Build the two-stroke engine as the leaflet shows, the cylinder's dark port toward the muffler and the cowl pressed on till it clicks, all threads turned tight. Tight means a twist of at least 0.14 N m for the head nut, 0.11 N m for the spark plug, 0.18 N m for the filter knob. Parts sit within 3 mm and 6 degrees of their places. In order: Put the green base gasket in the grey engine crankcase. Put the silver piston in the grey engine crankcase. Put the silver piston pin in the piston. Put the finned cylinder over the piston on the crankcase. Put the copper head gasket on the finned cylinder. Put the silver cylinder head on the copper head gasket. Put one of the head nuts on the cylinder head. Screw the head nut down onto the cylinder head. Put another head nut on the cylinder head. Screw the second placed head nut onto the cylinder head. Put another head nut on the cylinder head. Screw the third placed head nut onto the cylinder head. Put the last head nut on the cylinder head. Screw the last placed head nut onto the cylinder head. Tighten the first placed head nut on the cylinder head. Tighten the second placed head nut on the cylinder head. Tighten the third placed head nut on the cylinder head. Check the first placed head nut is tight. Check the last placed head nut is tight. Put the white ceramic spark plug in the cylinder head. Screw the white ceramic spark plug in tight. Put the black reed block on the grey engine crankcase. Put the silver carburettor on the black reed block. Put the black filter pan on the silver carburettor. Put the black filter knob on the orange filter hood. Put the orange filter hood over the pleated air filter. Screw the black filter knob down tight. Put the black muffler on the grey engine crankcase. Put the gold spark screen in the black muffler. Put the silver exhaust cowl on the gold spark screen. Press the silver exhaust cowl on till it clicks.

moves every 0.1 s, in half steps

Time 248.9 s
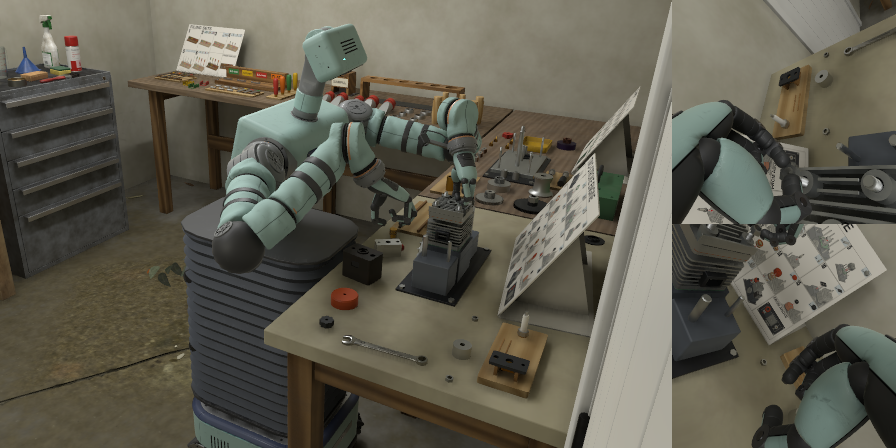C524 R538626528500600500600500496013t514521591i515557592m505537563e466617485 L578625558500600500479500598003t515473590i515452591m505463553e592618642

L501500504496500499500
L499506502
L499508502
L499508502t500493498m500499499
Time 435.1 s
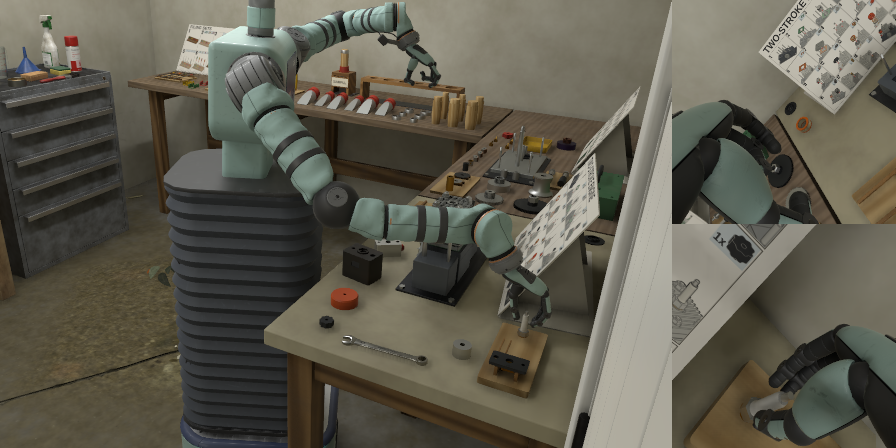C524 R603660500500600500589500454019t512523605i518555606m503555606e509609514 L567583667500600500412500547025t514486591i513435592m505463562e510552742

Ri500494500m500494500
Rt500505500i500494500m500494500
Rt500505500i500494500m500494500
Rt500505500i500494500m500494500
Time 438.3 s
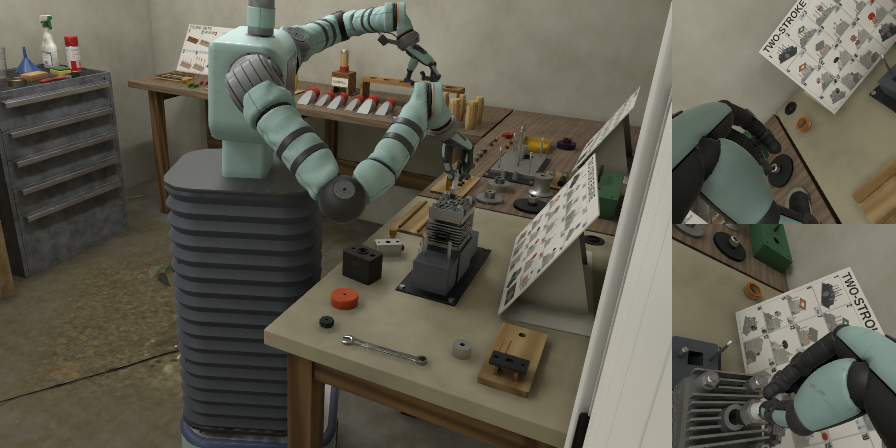C524 R576613570500600500592500540002t512531604i518543605m504548606e511606514 L567583667500600499412500547025t514486591i513435592m505463562e510552741

R498506499t499508497i500498499m500493497
hold
hold
R496496501501500498500t500509497
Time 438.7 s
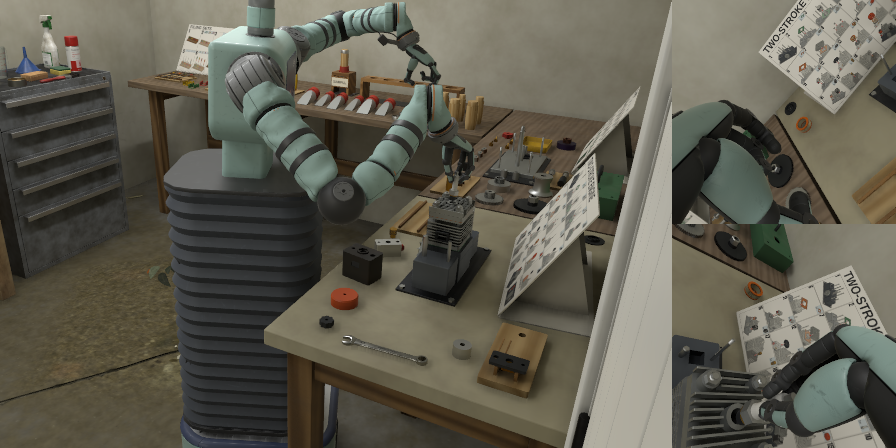C524 R576613570500600500592499540003t512530604i518544605m503548606e511607515 L567583667500600500412500547025t514486591i513435592m505463562e510552741

R496498501502500494500
R496498501502500492500
R496498499502500494500i500497499
R496504499501500496500t500510497
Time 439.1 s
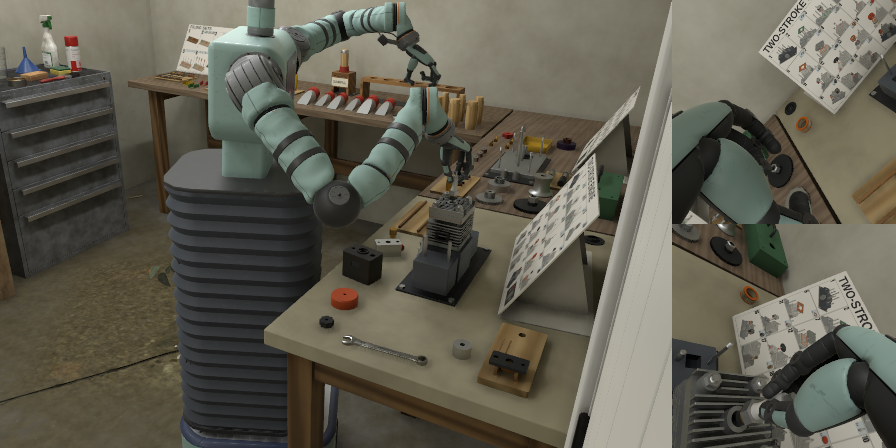C524 R576614570505600502592495540003t512531604i518544605m503548606e509609515 L567583667500600500412500547025t514486591i513435592m505463562e510552741

R498512499
R498514499
R498512499m501492496
R498508499
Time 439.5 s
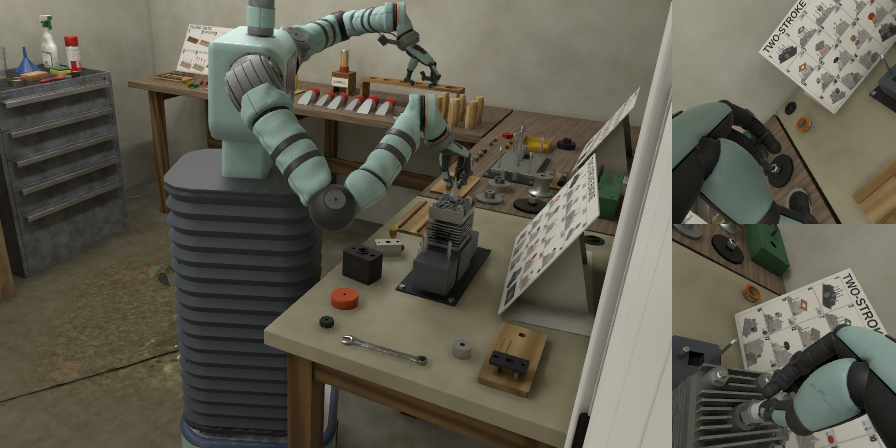C524 R576617570505600502592494540002t513531604i518543605m503548606e507611515 L567583667500600499412500547025t514486591i513435592m505463562e510552741

Rt500511496i499497498
Rt500512496i499496498
Rm501492496
R499498498
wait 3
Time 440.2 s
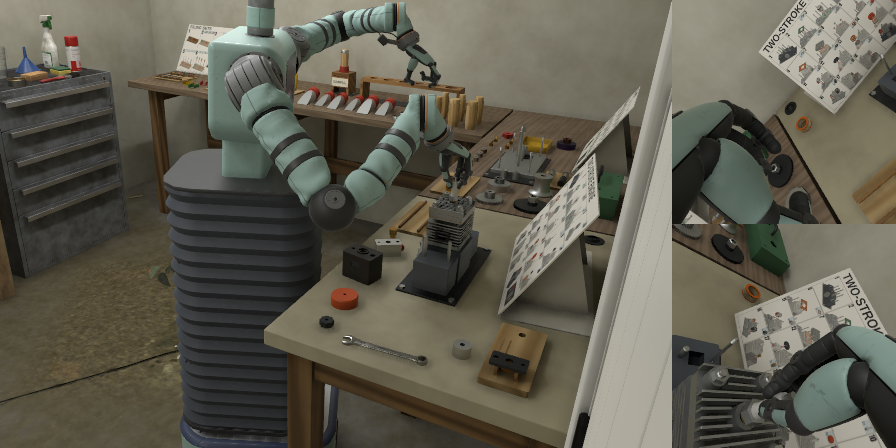C524 R576617570505600502592495540002t513531604i518543605m504548606e507611515 L567583667500600499412500547025t514486591i513435592m505463562e510552741

Rt499510497i500497499m500493497
R498500499500502500500t500504499i500499500m500497499
Rt500499500i500501500m500501500
R498500499500498500500t500499500
Rt500498500i500502500m500502500
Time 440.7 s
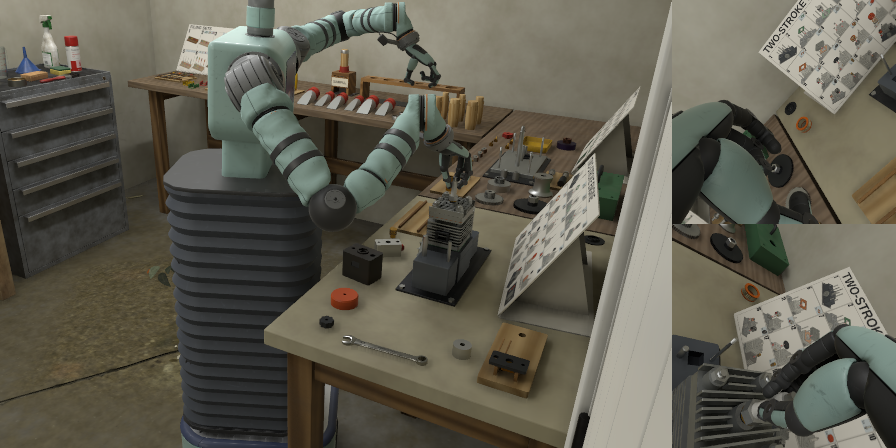C524 R576617570505600502592495539005t513529605i518544605m503549606e507611515 L567583667500600499412500547025t514486591i513435592m505463562e510552741

Rt500498500i500503500m500502500
Rt500496500i500506500m500505500
Rt500490499i500514500m500509499
Rt500492500
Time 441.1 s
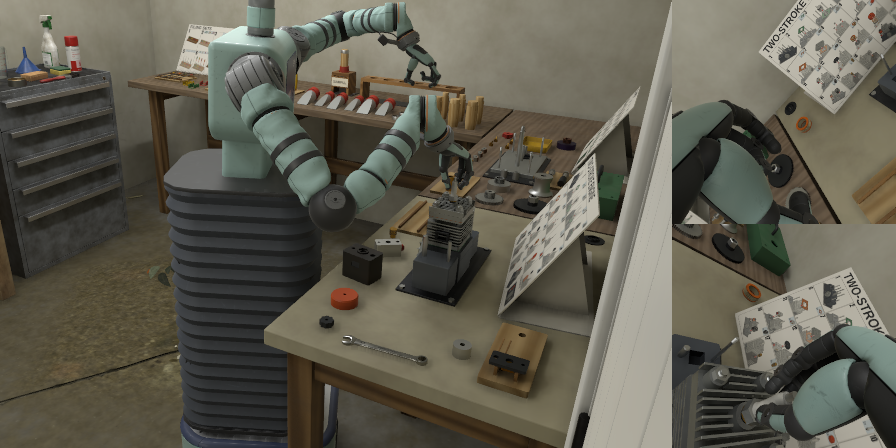C524 R576617570505600502592495540015t513525604i518550605m503554606e507611515 L567583667500600499412500547025t514486591i513435592m505463562e510552741

Rt500495500i500508501m500505500
hold
R499504498499500502500
R501516498498500508500
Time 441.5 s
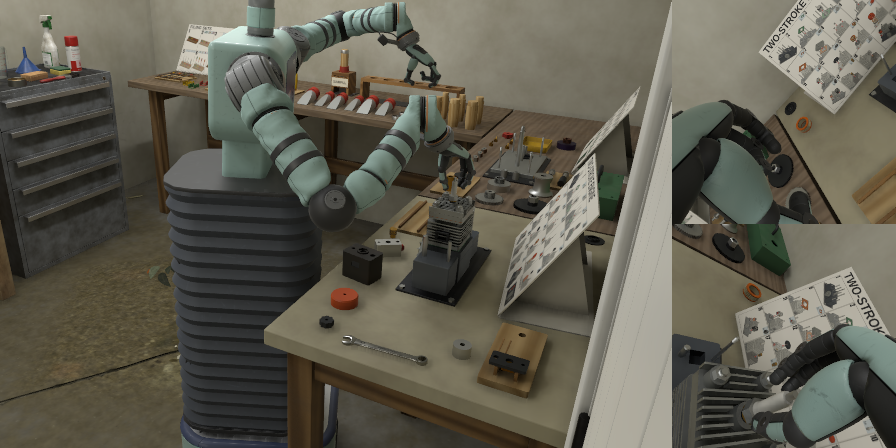C524 R576618570504600501592495540026t513520604i518559606m503559605e507611515 L567583667500600500412500547025t514486591i513435592m505463562e510552741

R502522494497500510500
R504522487
R509516484m500499500
R519508487
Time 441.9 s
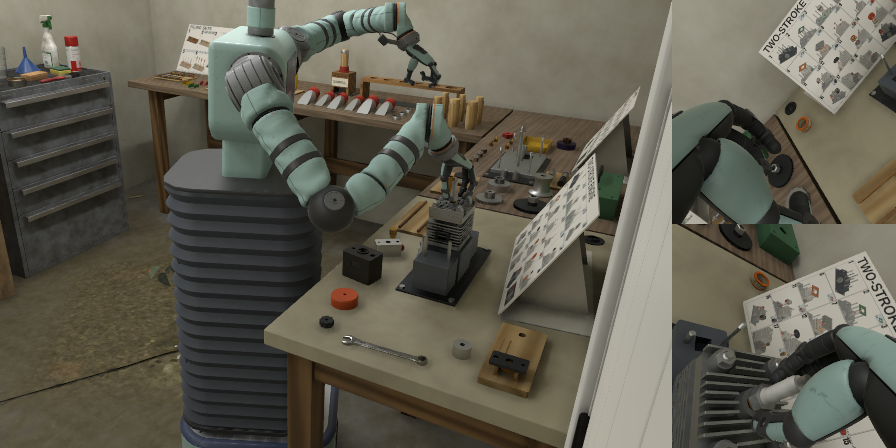C524 R577623568500600500592500540026t513520604i518559606m503559605e506612515 L567583667500600499412500547025t514486591i513435592m505463562e510552741

R515502500
R498498520
R484496533
R480496540
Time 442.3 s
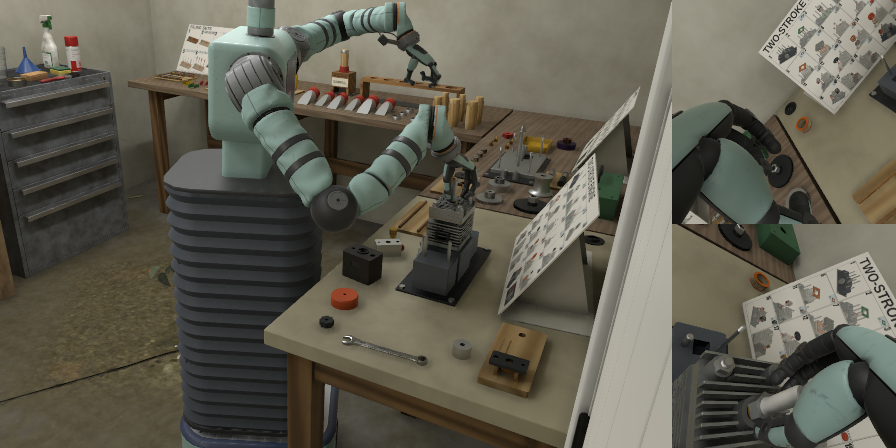C524 R578624571500600500592500540029t509517605i518559606m503558605e508612517 L567583666500600500412500547025t514486591i513435592m505463562e510552741

R474496532t504504500
R465496512
R473498486t501501500e480508490
R497498463
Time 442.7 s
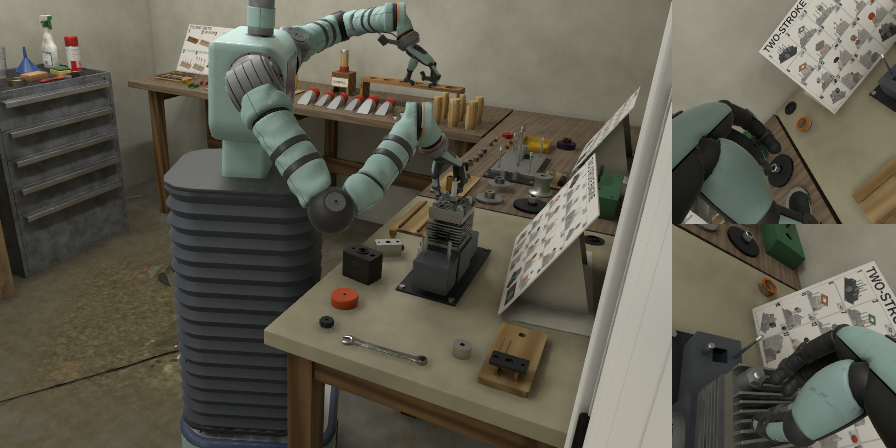C524 R572623574500600500592500540026t513520605i518559606m503558605e505613517 L567583667500600499412500547025t514486591i513435592m505463562e510552742

R515498452
R521500444
R524498461m500497499
R526498497i499497499
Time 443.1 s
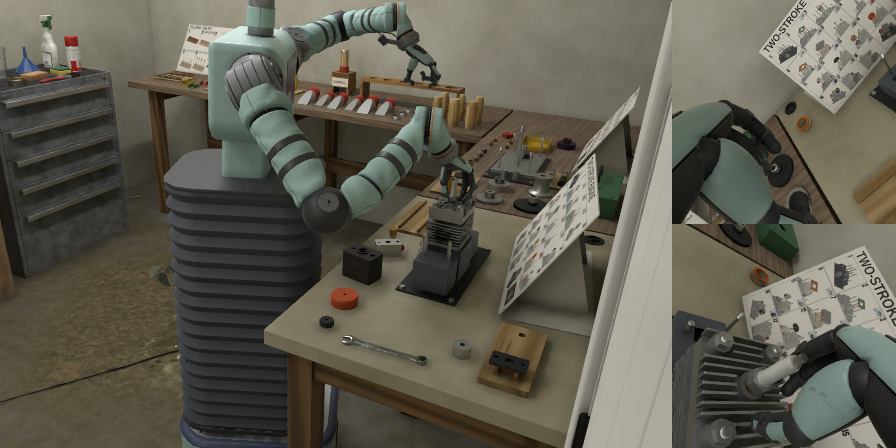C524 R577624565500600500592500540026t513520605i518560606m503559606e504612513 L567583667500600499412500547025t514486591i513435592m505463562e510552742

R515498526
R498496535
R486496538
R481496540t502501500
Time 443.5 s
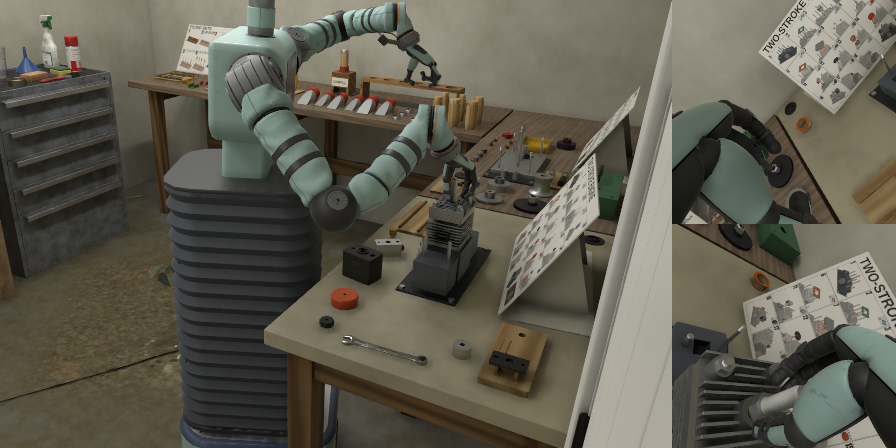C524 R578624571500600500592500540029t510517605i518558605m504558605e508612517 L567583667500600500412500547025t514486591i513435592m505463562e510552741

R474496532
R465498510t502503499e485512500
R473500486e480508490
R497498463e484498483
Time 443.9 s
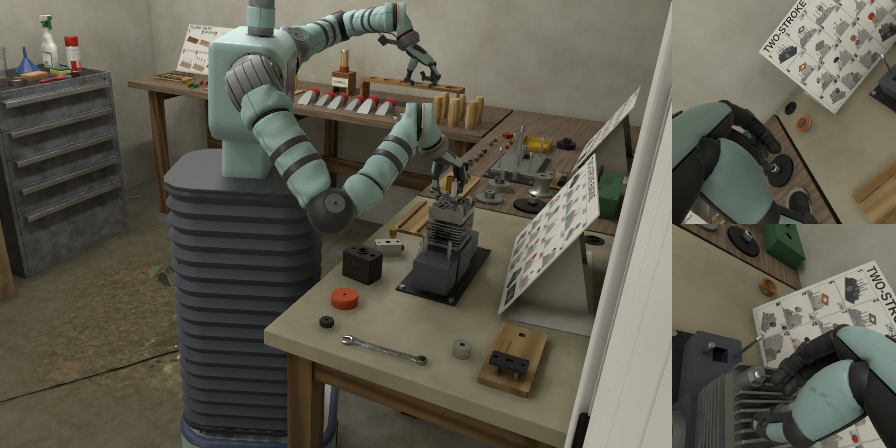C524 R572624574500600500592500540025t513520604i518558605m504558605e505614517 L567583667500600499412500547025t514486591i513435592m505463562e510552742

R515496452t499500500
R521498444
R524498461
R526498497
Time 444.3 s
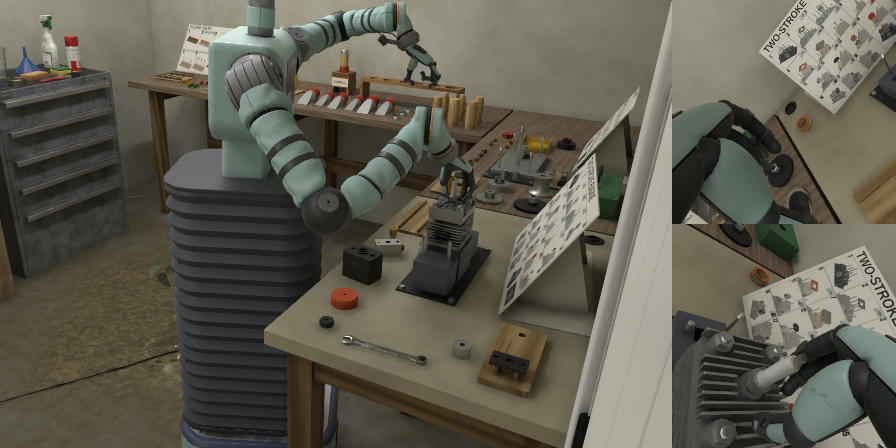C524 R577624565500600500592500540026t512520604i518559605m504559605e504612513 L567583667500600499412500547025t514486591i513435592m505463562e510552742

R515498526
R498496535
R486496538
R481496540t503501500
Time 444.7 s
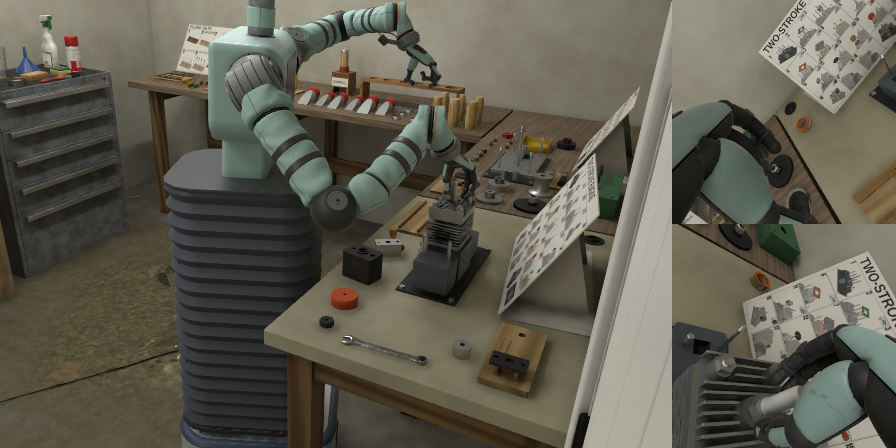C524 R578624571500600500592500540029t509517604i518559605m504559605e508612517 L567583667500600500412500547025t514486591i513435592m505463562e510552741

R474498532
R465498510t504504500e485512500
R473498486t501501500
R497498463
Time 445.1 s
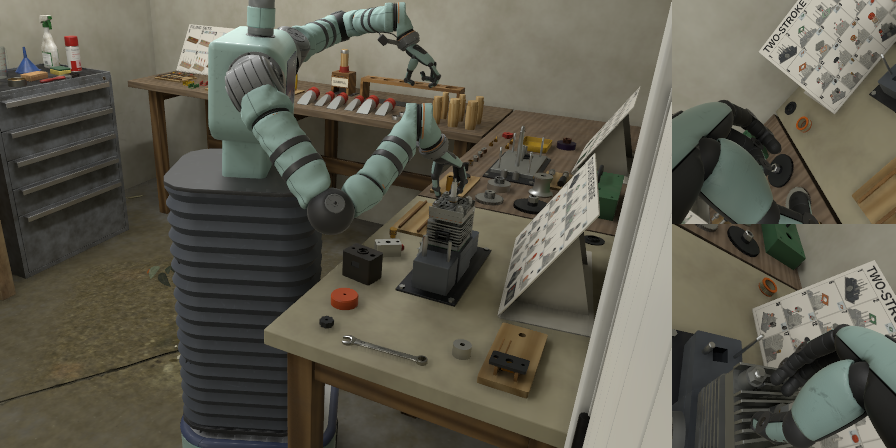C524 R572624574500600500592500540025t514521604i518559605m504559605e505614517 L567583667500600499412500547025t514486591i513435592m505463562e510552742

R515498452
R521498444
R524498461t499500500
R526498497
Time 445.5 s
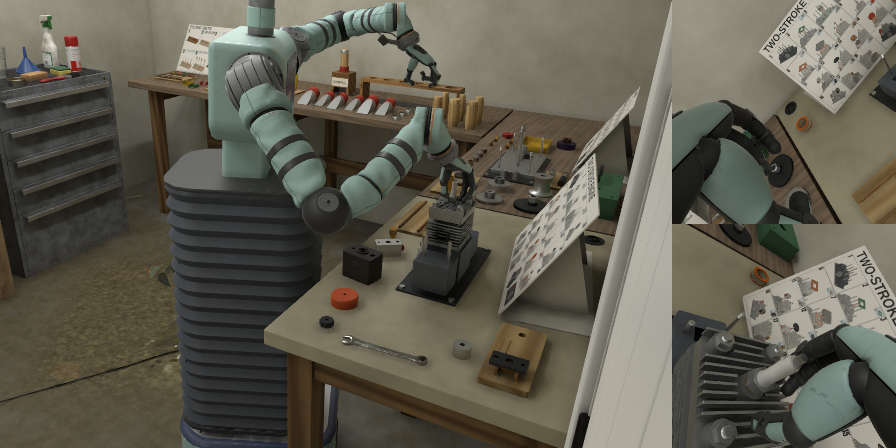C524 R577624565500600500592500540026t513520604i518559605m504559605e504612513 L567583667500600499412500547025t514486591i513435592m505463562e510552742

R515496526
R498496535
R486496538e508510521
R481496540
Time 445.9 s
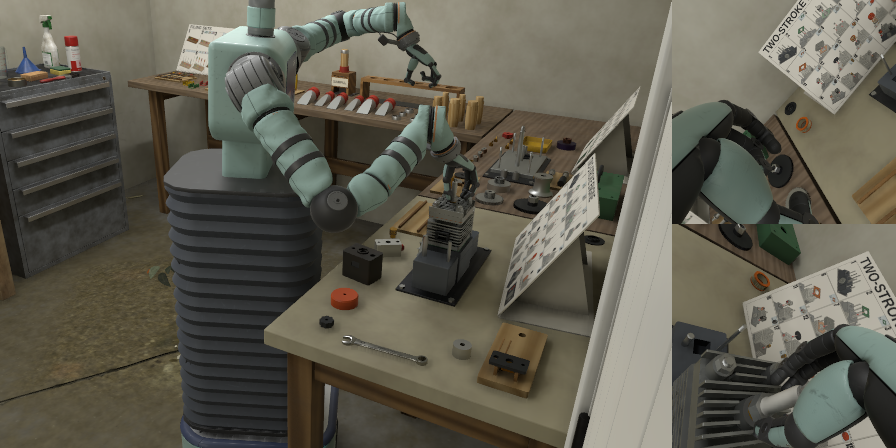C524 R578624571500600500592500540029t509517604i518559605m504559605e507612517 L567583667500600500412500547025t514486591i513435592m505463562e510552741

R474498532t504504500
R465498510t503504500
R473498486t501501500
R497498463
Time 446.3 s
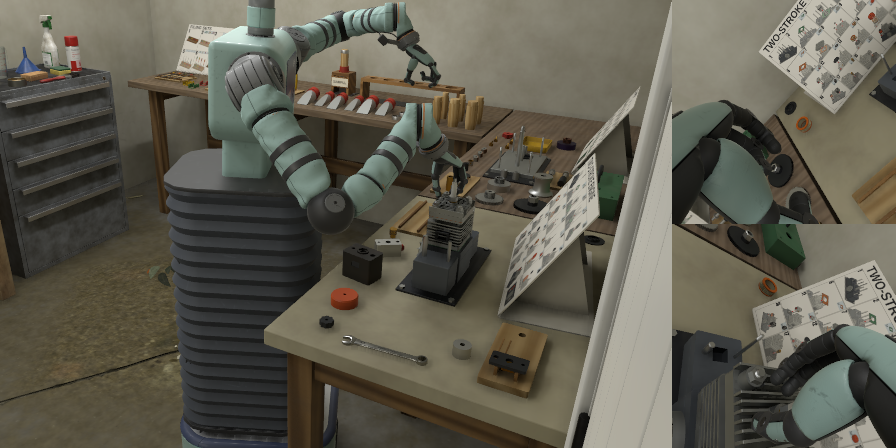C524 R572624574501600500592500540025t513521604i518559605m504559605e505614517 L567583667500600499412500547025t514486591i513435592m505463562e510552741

R515498450
R521498444
R522498463
R526498497
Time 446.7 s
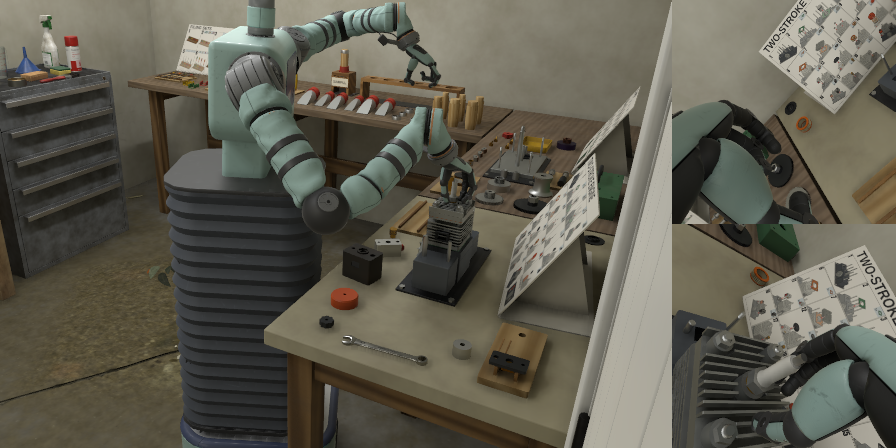C524 R577624565500600500592500540026t513520604i518559605m504559605e504612513 L567583667500600499412500547025t514486591i513435592m505463562e510552742

R517498526e525504528
R500498535e515508526
R486496538e509508519
R479496542
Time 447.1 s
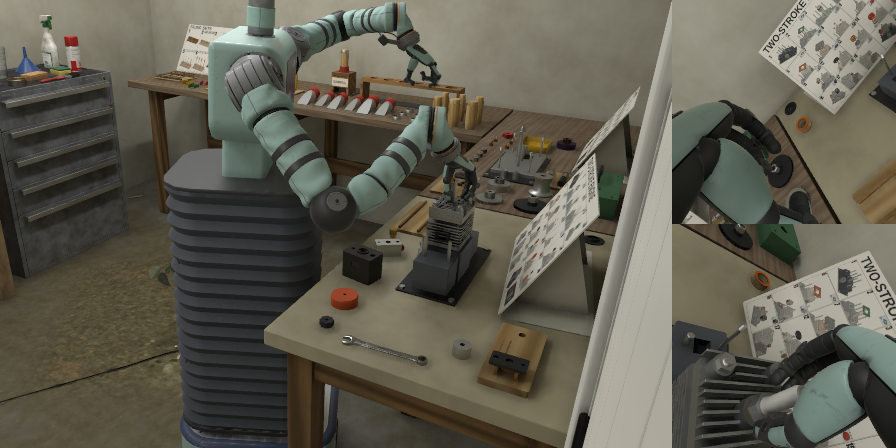C524 R578624571500600500592500540029t509517605i518559605m504559605e507613518 L567583667500600500412500547025t514486591i513435592m505463562e510552741

R478496531t504504500
R482496505
R486498492
hold
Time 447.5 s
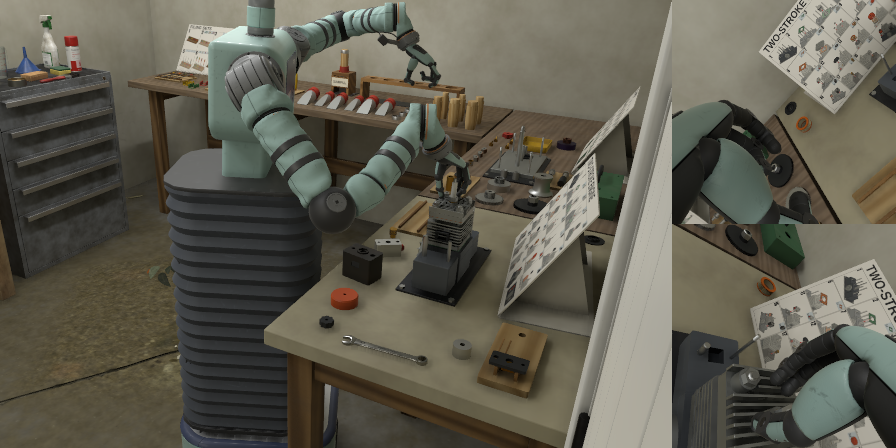C524 R574624574500600500592500540026t513520605i518559605m504559605e506614518 L567583667500600499412500547025t514486591i513435592m505463562e510552741

hold
Rt500499500
hold
R500498492
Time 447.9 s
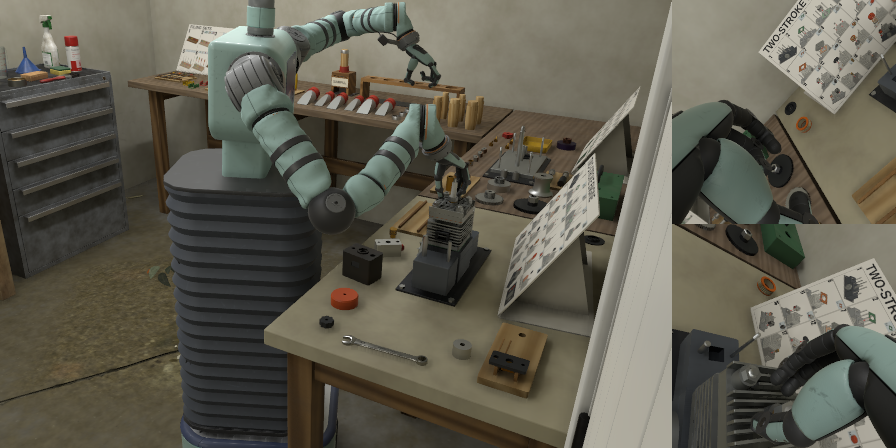C524 R574624574500600500592500540026t513520605i518559605m504559605e506614518 L567583667500600499412500547025t514486591i513435592m505463562e510552741

R507498477
R508496475
R504498487
R499498496
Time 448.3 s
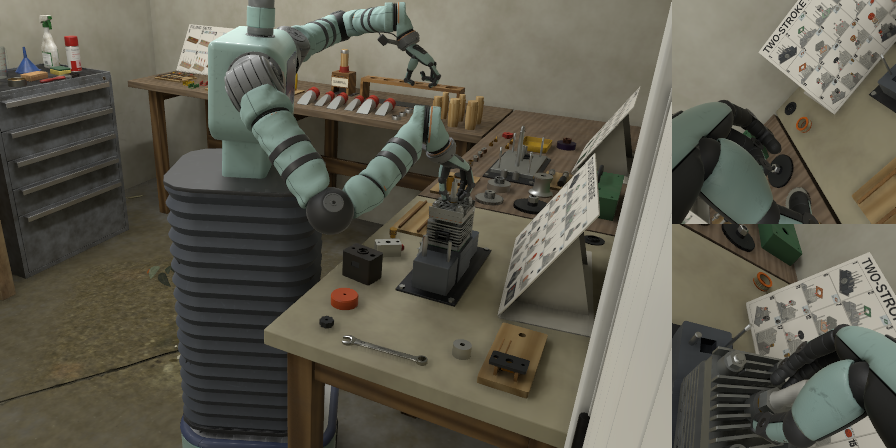C524 R576624570500600500592500540026t513520605i518559605m504559605e506613516 L567583667500600500412500547025t514486591i513435592m505463562e510552741

hold
hold
R514496488
R525496480
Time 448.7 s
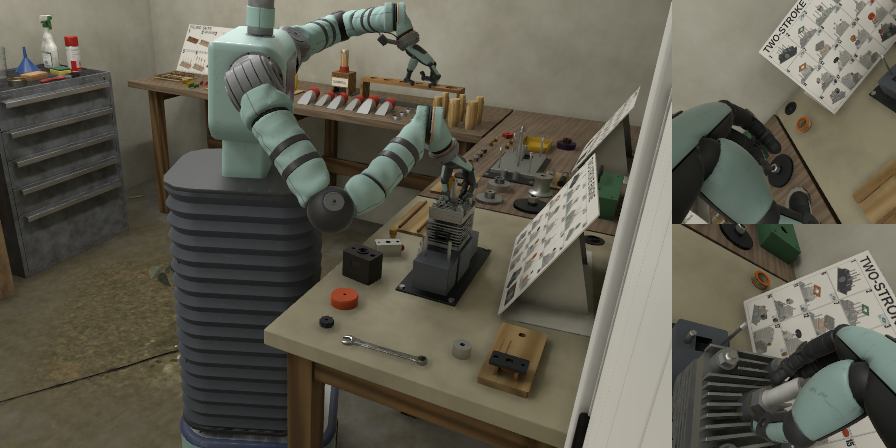C524 R578624568500600500592500540027t513519605i518559605m504559605e506612516 L567583667500600499412500547025t514486591i513435592m505463562e510552741

R511498499
R493498523t500501500
R483496537
R477496541
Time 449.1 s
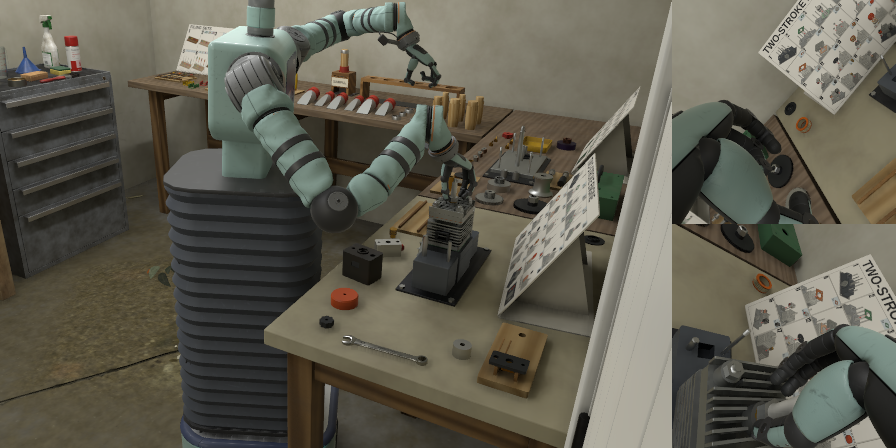C524 R577624573500600500592500540029t511517605i518559605m504559605e508612518 L567583666500600500412500547025t514486591i513435592m505463562e510552741

R469498526t504505499
R466498500t501502499e481510492
R483498472e481504486
R507498456t500499500e489496482
